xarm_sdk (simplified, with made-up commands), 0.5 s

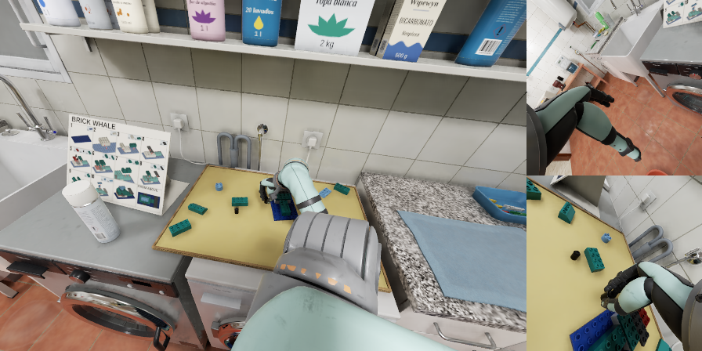R 235 -569 924, 0 0 -100, 87 -49 0, 8, tips 13 27 104, 21 48 106, 6 47 106. L 540 149 1095, 0 0 -100, -100 0 0, 81, tips 13 10 103, 18 -89 104, 3 -90 105. Base. Head -66 36. Camera 68 -80 1432, 28 -74 -61, -91 -41 7
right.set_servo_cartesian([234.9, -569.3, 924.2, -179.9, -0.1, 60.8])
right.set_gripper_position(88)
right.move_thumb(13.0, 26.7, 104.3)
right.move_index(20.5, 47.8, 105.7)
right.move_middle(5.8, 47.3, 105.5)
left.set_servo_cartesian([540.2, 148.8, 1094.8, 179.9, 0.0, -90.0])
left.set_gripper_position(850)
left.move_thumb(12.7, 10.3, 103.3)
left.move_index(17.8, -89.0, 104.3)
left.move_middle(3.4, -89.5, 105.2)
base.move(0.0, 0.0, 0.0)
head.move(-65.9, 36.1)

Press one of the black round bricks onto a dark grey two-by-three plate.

right.set_servo_cartesian([232.4, -663.7, 921.0, -179.9, 0.0, 47.1])
right.set_gripper_position(0)
right.move_thumb(13.9, 39.8, 100.6)
right.move_index(18.7, 39.9, 102.7)
right.move_middle(4.9, 40.8, 102.6)
left.set_servo_cartesian([540.6, 148.2, 1094.6, 179.9, 0.0, -90.0])
